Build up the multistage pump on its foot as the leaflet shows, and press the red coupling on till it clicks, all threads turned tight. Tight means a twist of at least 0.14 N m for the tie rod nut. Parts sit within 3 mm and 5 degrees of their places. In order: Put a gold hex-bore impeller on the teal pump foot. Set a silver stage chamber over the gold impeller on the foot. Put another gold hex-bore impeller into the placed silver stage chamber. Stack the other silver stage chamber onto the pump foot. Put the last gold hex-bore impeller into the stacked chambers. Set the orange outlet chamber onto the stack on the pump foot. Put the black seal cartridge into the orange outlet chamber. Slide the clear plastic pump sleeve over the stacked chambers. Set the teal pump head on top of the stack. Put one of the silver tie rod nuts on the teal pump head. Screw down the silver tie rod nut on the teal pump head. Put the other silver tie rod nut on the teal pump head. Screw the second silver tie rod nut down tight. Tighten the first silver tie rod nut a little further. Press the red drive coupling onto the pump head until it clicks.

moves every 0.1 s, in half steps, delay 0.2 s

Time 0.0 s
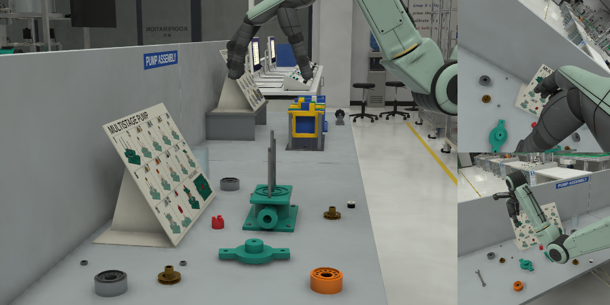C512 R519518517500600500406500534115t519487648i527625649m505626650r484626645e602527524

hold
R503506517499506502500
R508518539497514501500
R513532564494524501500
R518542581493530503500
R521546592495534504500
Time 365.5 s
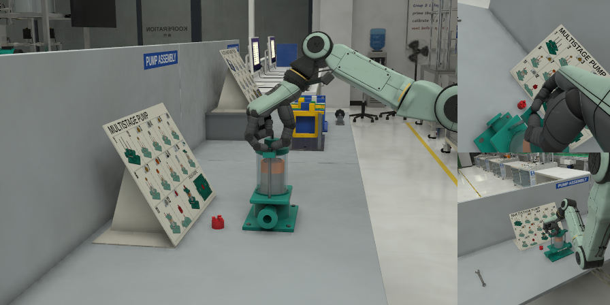C512 R522568579499600500401500484000t520542629i525568631m508554577r486552568e620539546

R499502502500508500500
R499502502501508498500
R499502502501508498500
R500500500499498502500
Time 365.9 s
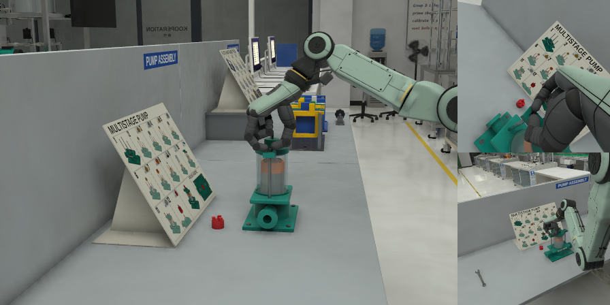C512 R522568579500600500401500489000t521542629i525568631m508554577r487552568e621539545

hold
hold
hold
hold
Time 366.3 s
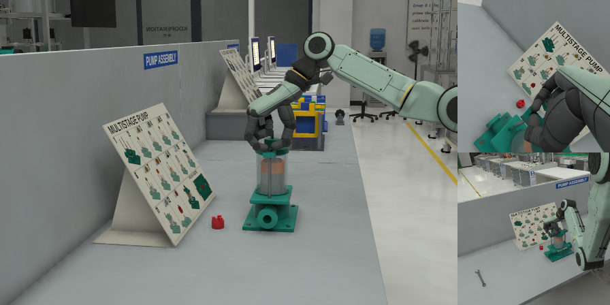C512 R522568579499600500401499488000t521542629i525568632m508554577r487552568e621539545

Rt505516491i503484490
Rt501503499i501497499
Rt500499500i500501500
hold
Rt500498500i499502500
Rt500498500
Rt500495500i500504500
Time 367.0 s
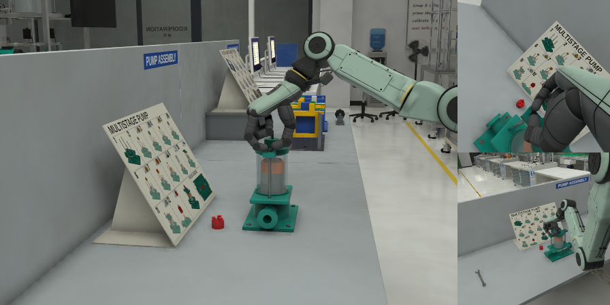C512 R522568579499600500401499489001t521541629i525569632m508554577r487552568e621539545

Rt501497500i500504500m500499503r500499502
Rt501500500i500503499m500499507r500498506
Rt501502500m500498509r500499506
Rm500500507r500499507
Rm500500505r500499506
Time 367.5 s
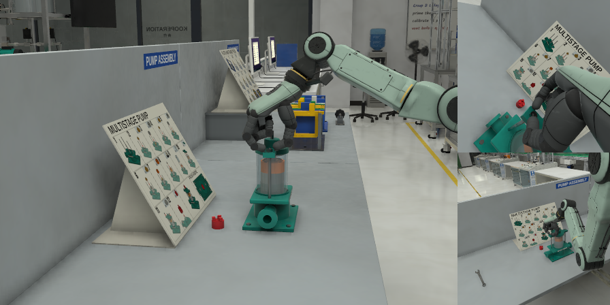C512 R522568579499600500401499489006t521537629i524573631m508553580r487551571e621539545

Rm500501504r500498504
Rr500499502
hold
R500500500500498500500t500499500i499501500r500500501
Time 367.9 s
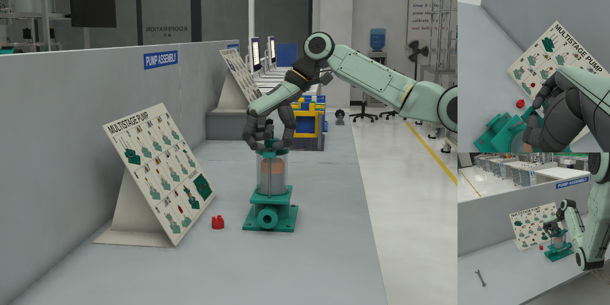C512 R522568579499600500401499489005t522539629i524573631m508552588r487549579e621539545

R500500500501490498500
R500502500501482498500
R500502500500476500500
R500502500500478500500
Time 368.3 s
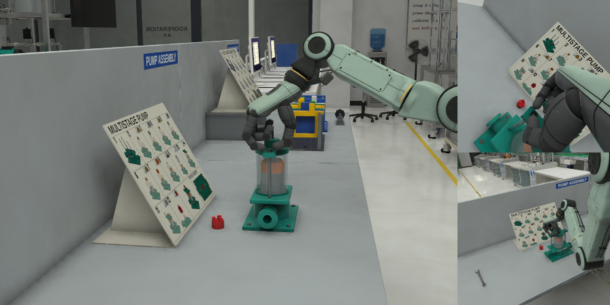C512 R522568579500600500401500486006t522538629i524574631m508553589r487548580e621539546

R501500498498484499500
R501500498498490499500
hold
hold
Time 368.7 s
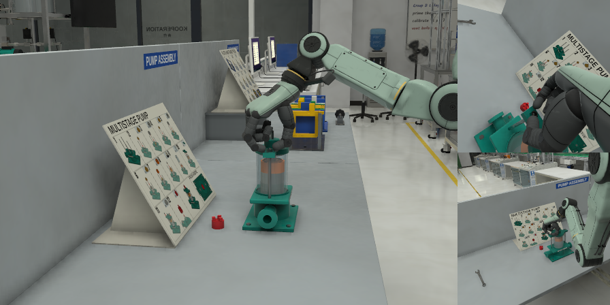C512 R522568579500600500405500469006t522538629i524574631m508553589r487548580e618538548

hold
R499500502
R499498502t500502500i500499500
R501498503t501505500i501495500
hold
Rt500504500i500495500
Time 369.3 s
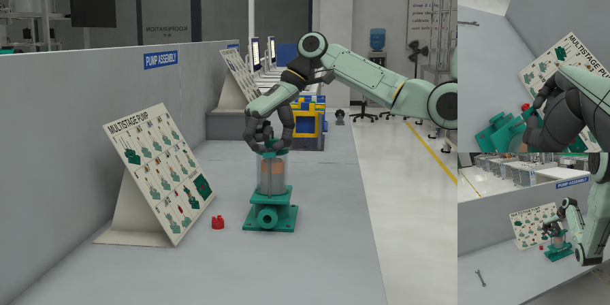C512 R522568579500600500405500469006t522538629i524574631m508553589r487548580e618538549

Rt500498500i500495500
Rt500501498i500497498
Rt501502498m500500498r500500498
Rt501505498i501496498
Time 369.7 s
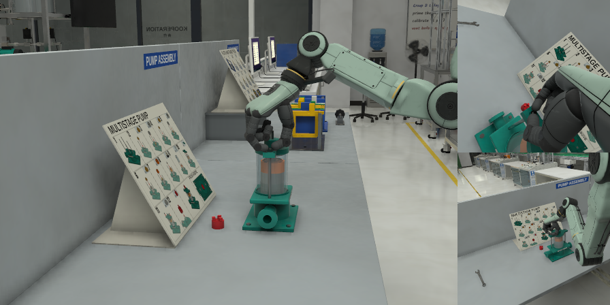C512 R522568580500600500405500469001t522541629i524569632m508553589r487548580e618538549

Rm500500497r500500497
Rt500505498i501495498
R500502500500502500500t500506498i501494498m500499498r500500498
Ri501494497
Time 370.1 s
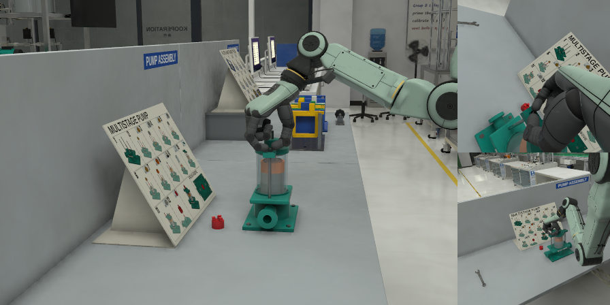C512 R522568580500600500405500469000t522542629i525569631m508553587r487548577e617538549

Rt501507497i501493497m500500498r500501499
R500502500501502498500
Rt501508496i501492496r500501499
R500502500500502500500
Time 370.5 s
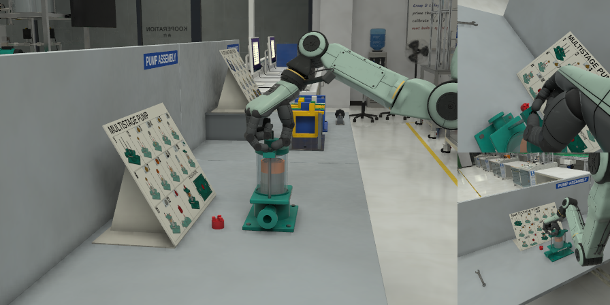C512 R522568580500600500405500470000t522542629i525568631m508552585r487549575e618538549

Rt501510495i502491495m500500499r500500499
R500502500500504500500
hold
R500502500500504500500t502511495i502490495m500500499r500500499
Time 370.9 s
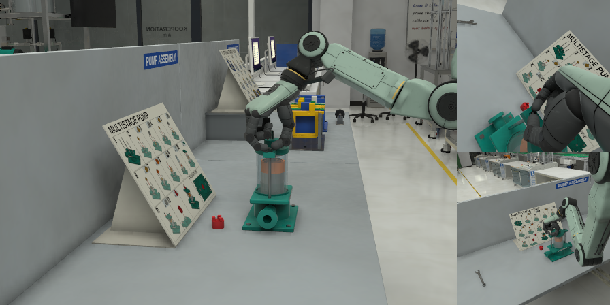C512 R522568580501600500404501471000t522542629i525568631m508553584r487550575e618538548

Rt502512494i502489494
R500502500500502500500
R501502498500504500500t501513493m500500499r500500499
Rt502514493i502488493
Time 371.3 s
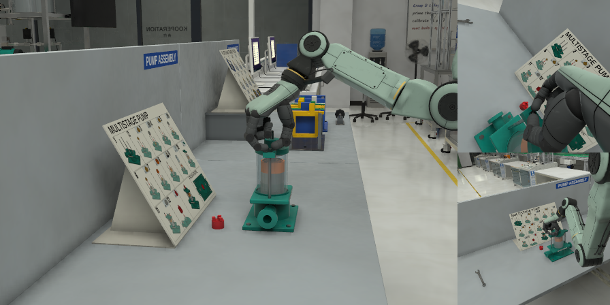C512 R522568580501600500403501474000t522542629i525568631m508553583r487550574e618538548

R500502500500504500500
R501502498500504500500t502515492i501487492m500500499r500500499
R499502497500504500500
R501502498500504500500t502516492i501486492m500500499
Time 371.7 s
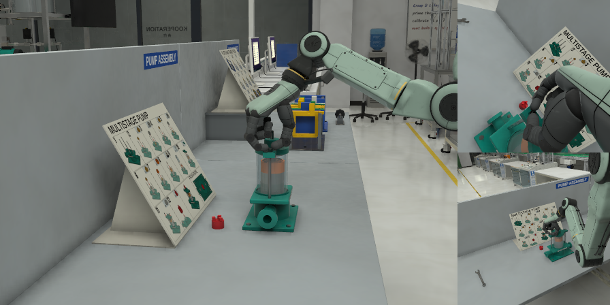C512 R522568580500600500403500477000t522542629i526568631m508553582r487550573e619538547

R499502502500504500500
R499502502500504500500t504517491i503484491m500500499r500501499
R499502502502504501500
R500502500500506500500t504518490m500500499
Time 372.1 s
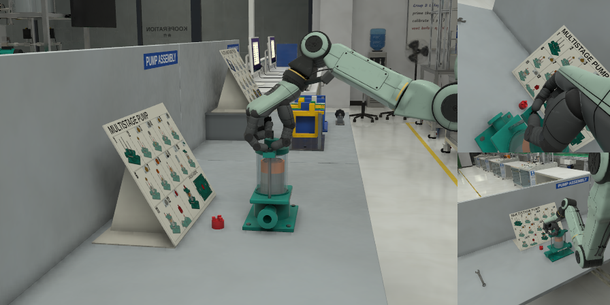C512 R522568580500600500402500480000t522542629i526568631m508553581r487550572e619539547

Ri500484490r500500499
R501502496500502500500t503519489i500483489m500500499
hold
Rt504520488i502482488
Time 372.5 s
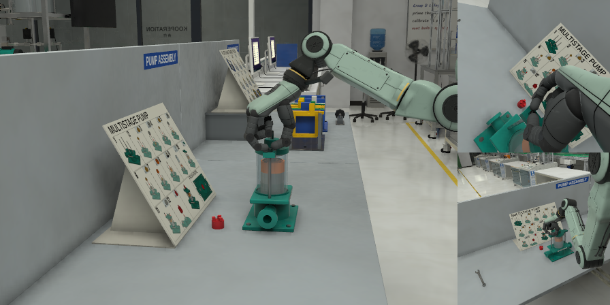C512 R522568580500600500401500483000t522542629i527568631m508553580r487550571e620539546

hold
Rt506522487i504481487m500501499r500501499
R499502502500508500500
R499502502500518500500
R499502502503522499500t507523486i505480486m500500499r500500499
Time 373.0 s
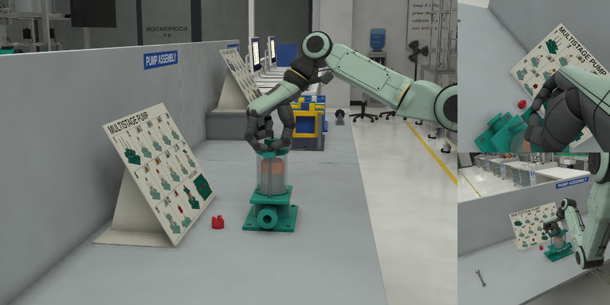C512 R522568579500600500401500486000t520542629i524568631m508554578r487551570e620539546

R501502503503524499500
R501502503500524500500t508524485i505479485m500500499
R501502503500522500500
R501502503500522500500t508525484i505478485m500500499r500500499
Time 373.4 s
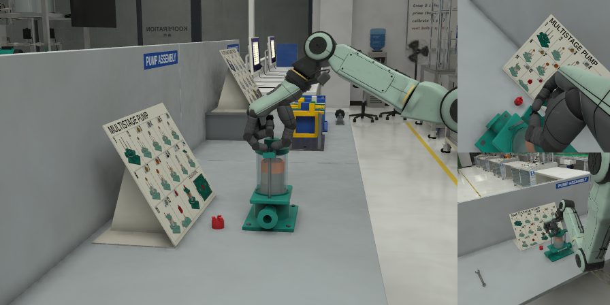C512 R523568579501600501400501500000t520542629i524568631m508554578r487551569e622540544

R501502503500522500500
R501502503500516500500t508526483i505477484
R501502503500512500500
R501502503500510500500
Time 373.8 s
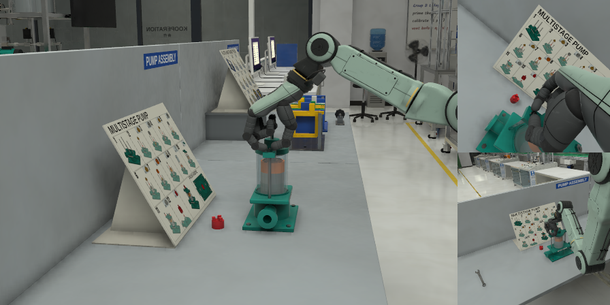C512 R523568579501600500401501515000t519542629i525568631m508554577r487551568e624540542

R499500502500500500500
hold
hold
hold
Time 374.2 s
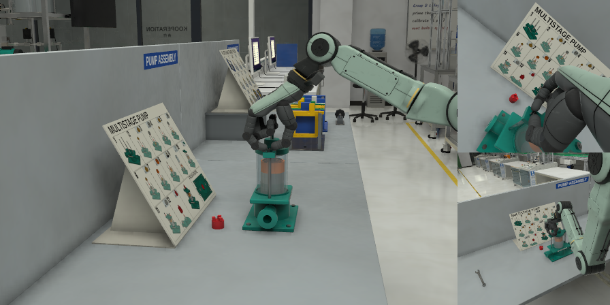C512 R523568579501600500401501516000t519542629i525568632m508554577r487551568e624540542

hold
Rt508524485i504479486m500500499r500501499
Rt504512494i502490494r500501500
Rt500499500i500499500m500500501r500499500
Ri500501500m500500501r500499501
Rt500499500
Rt500498500i500502500
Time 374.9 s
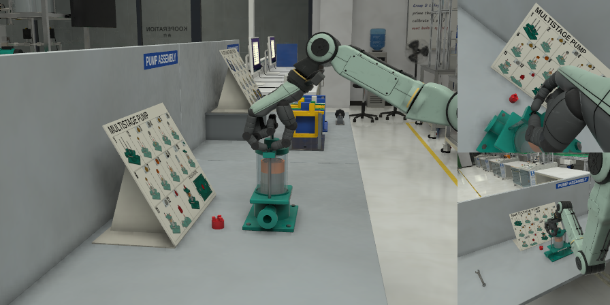C512 R523568579500600500401500517000t519542629i525568632m508554576r487552568e624540542

Rt500497500i499503500
Rt500495500i499504500
R501500498t501498500m500499505r500499504
Rt502501500i500502499m500500507r500498507
Rt502502500m500500507r500498508
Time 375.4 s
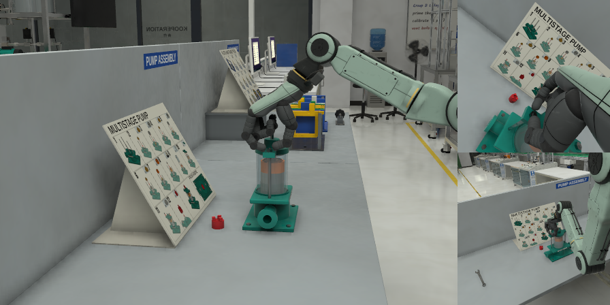C512 R522568580501600500401501517005t519538629i524572632m508554577r487551568e624540542

Rm500500507r500499506
Rt501501500m500499505r500500504
Rm500499504
Rr500500502
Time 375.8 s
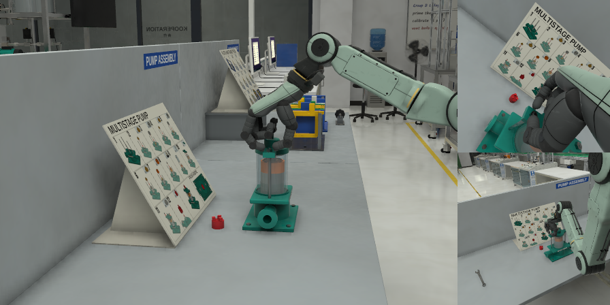C512 R523568579501600500401501517005t521539629i524574631m508553585r487549577e624540542

Rt500499500i499501500m500500501
R500492500
R500478500
R500470500
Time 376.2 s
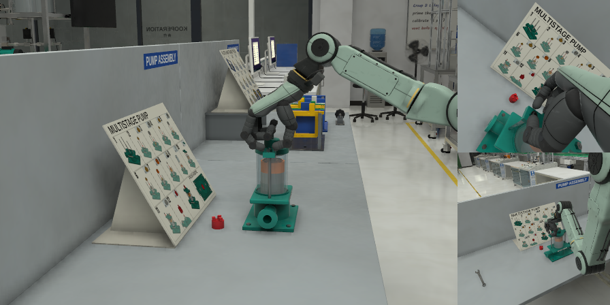C512 R523568579501600500401501517005t522539629i524574631m508552589r487549580e624540542

R499470502
R500480500
hold
hold
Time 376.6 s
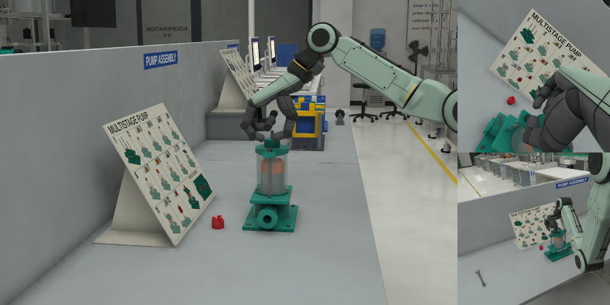C512 R523561580500600500401500517006t522538629i524575631m508552589r487549580e622540543

hold
Rt501498502i500503504m500500502
Rt501488512i499515514m499500516
Rt501471519i501532519m498518542
Rt501457515i505542512m499556554
Rt500464506i508532503m501569539
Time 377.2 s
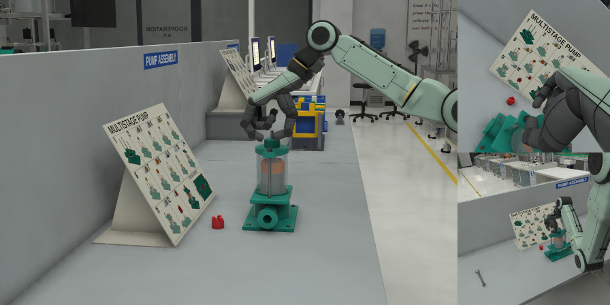C512 R523561579501600500401501517012t522535633i523580637m508551595r487549580e622540543

Rt497479500m502547515
Rt496491498i503505499m501524501
Rt497497499i501502500
hold
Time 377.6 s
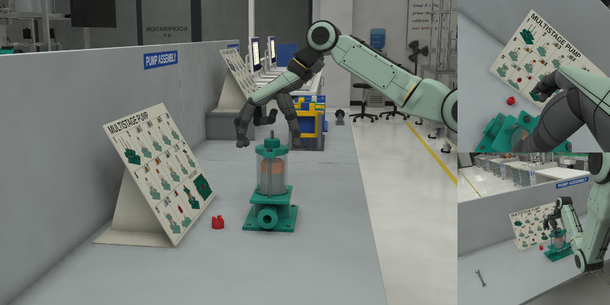C512 R523561579501600500401501517111t522490648i530623649m508617650r487549580e622540543

Rt500504501i500498501m500499500
R494488501500504500500t500509501i500492501m500494500
R487472501500510500500t500512501i500489501m500491500
R473476501500520500500t500512500i500489499m500489500
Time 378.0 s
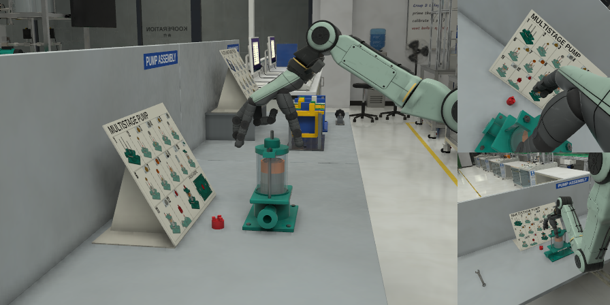C512 R523561579501600500401501517115t519488648i531625649m508625649r487549580e622540543

R460494503500530500500t500511500i500491499m500489500
R456510502500534500500t500510500i500491500m500489500
R453516503502536501500t500510500i500490500m500490500
R455522504502536501500t500511500i500489500m500490500
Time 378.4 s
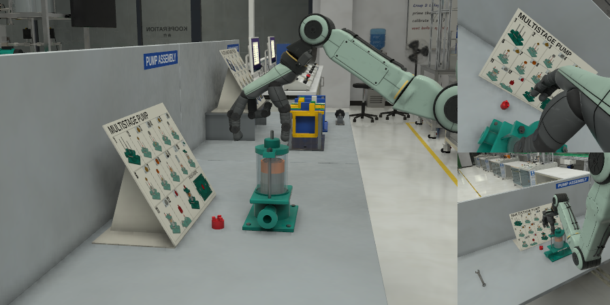C512 R517558580501600499405501532088t520503649i531610650m508612649r487549580e617538544

R455526504502536501500t500511500i500489500m500489500
R456536502502536501500t500510500i500489500m500489500
R456548502502536501500t500502500i500495500m500490500
R460566503502536501500t500502500i500495500m500496500
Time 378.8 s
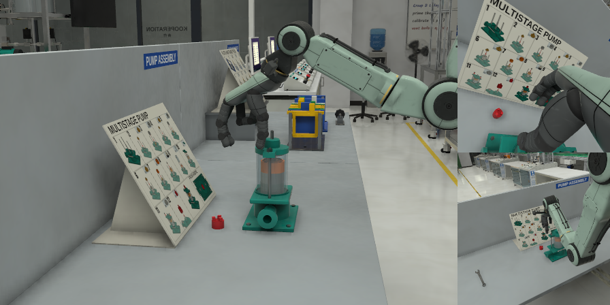C512 R506563581501600500419501559058t520518649i531595650m508596650r487549580e608536542

R466584501502532501500t500502500m500497500
R477596502502526501500t500503500
R489596502501518503500t500506500i500498500m500496500r500500499
R500582500501510503500t500499500i501500500m501500500r500499500
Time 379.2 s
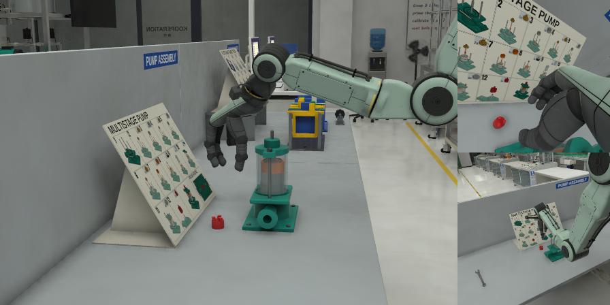C512 R497579581501600500437501578048t520522649i531589650m508589649r487549580e602534541

R503562499502506501500t499500500i500501500r500499500
R501536498t500499500i500501500m500502500r500500501
R500514500
hold
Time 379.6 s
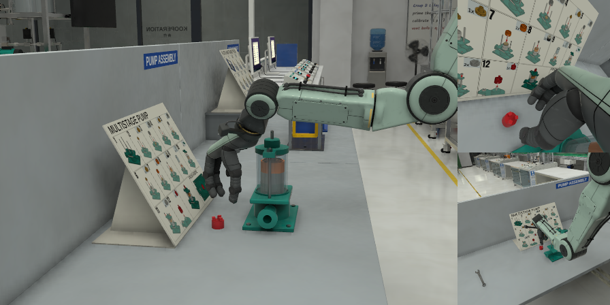C512 R497594582500600500443500582046t519523649i531589650m508588650r487548580e602533541

hold
R490514493499494502500r500500499
R481530485499488502500
R482532488500488500500
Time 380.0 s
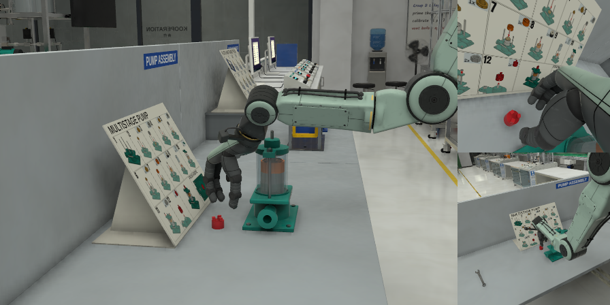C512 R497596582500600500443500582046t519523649i531589650m508589650r487548580e602533541

R487528491500492500500
R493526496
R498526496500498500500
R498522499
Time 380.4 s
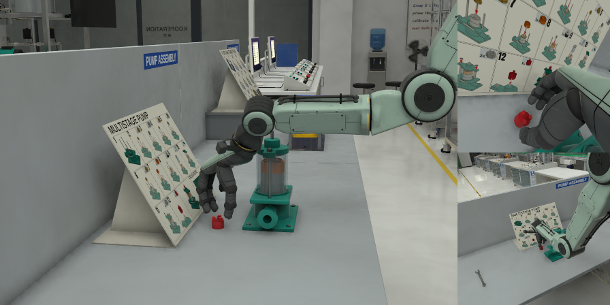C512 R493602579500600500437500578046t519524649i531589650m508589650r487548579e599532541

R500520500
R500512500
R500504500
hold
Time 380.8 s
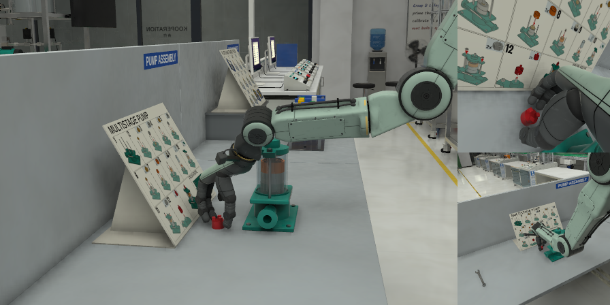C512 R493608579500600500436500577046t519524649i531589650m508589650r487548579e597532541

Rt500502500i500499500m500499500
Rt500505500i500495500m500496500
hold
Rt500504500i500495500m500496500
Rt500504500i500495500m500496500
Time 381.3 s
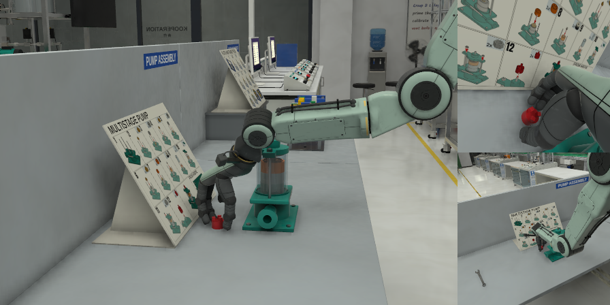C512 R493608579500600500436500577043t520526649i531587650m508588650r487548579e597531541

Rt500504500i500495500m500496500
Rt500504500i500495500m500496500
Rt500504500i500495500m500496500
Rt500504500i500495500m500496500
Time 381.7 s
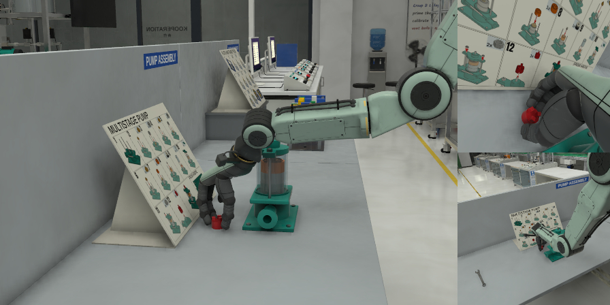C512 R492608579500600500436500577031t520531649i531580650m508582650r487548579e597532541

Rt500504500i500499500m500496500
Rt500499500i500501500m500496500
Rt500501499i500498499m501500500
Rt501513497i499492498m500496498r500500499
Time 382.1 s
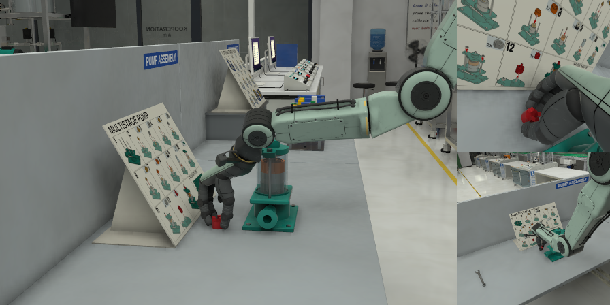C512 R492608579500600500436500577024t520534649i531577650m508578650r487548579e597532541

Rt502523494i498488497m500492497r500500496
Rt502520495i498491498
Rt502521494i498489497m499491497r500500496
Rm499490496r500500497
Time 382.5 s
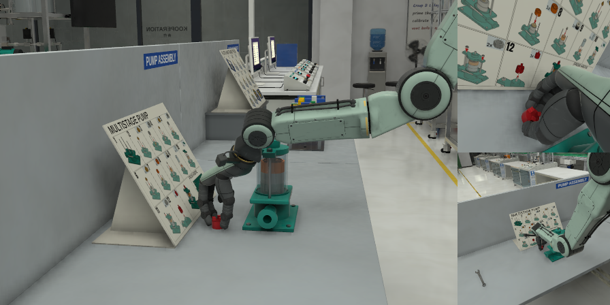C512 R492608579500600500436500577021t519536649i531576650m508577650r487548577e597532541

Rt502521493i498488496r500500497
Rt503522493i498488496r500501497
R500496500m500490496r500501497
R500478500t503523492i498487496m500489495r500501497
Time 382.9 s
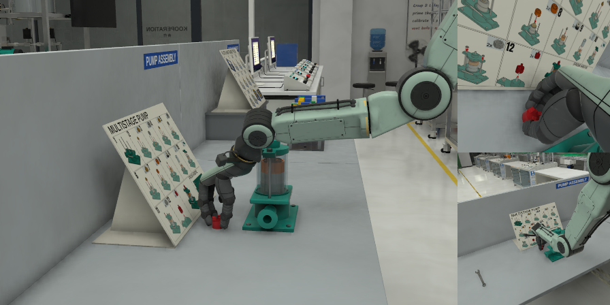C512 R492608579500600500436500577020t519536648i531576650m508576650r487548573e597532541

R500458500r500501497
R500446500t503524492
R500442500500498500500t504527491i498485495m500488495r500501498
R500428500t504528490m500487495r499502499
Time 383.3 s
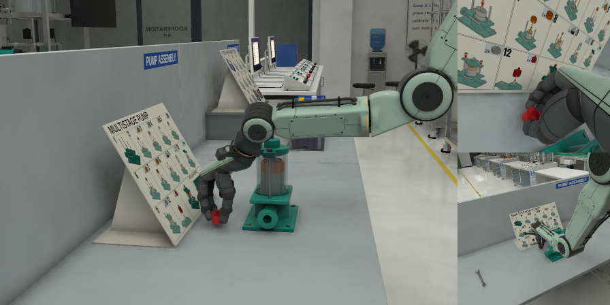C512 R492602579500600500436500577020t519536648i531575650m508576649r487550569e599532541

R502414501500498500500i497485495
R506404506500496500500
R513402509
R525404514499496497500
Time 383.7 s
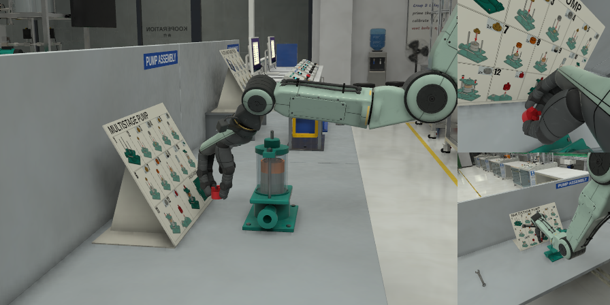C512 R493585579499600500435499576020t519537648i531575650m508576649r486552568e601533541

R533408519499494497500
R545416527500492500500
R556424532500492500500
R566436538499492497500
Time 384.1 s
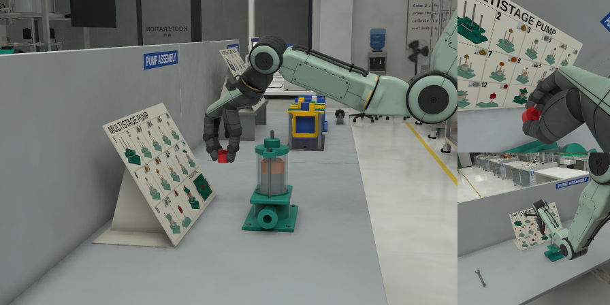C512 R499564582499600500432499573020t519537648i531575650m508576649r486552568e603534543

R573446543499490497500
R579456544499490497500
R582462546499490497500
R580474545498490499500
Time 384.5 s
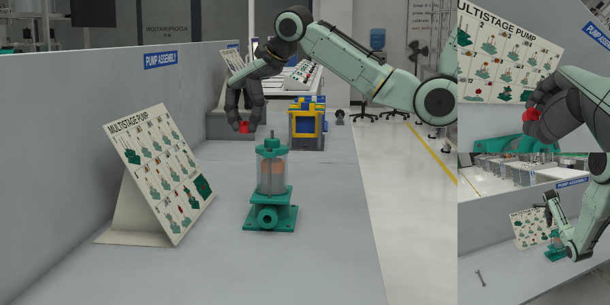C512 R512552589499600500428499569020t519537648i531575650m508576649r486552568e608536545

R571488542498492499500
R546512528501496498500
R521528511501498498500
R506524502t505528490m499487494
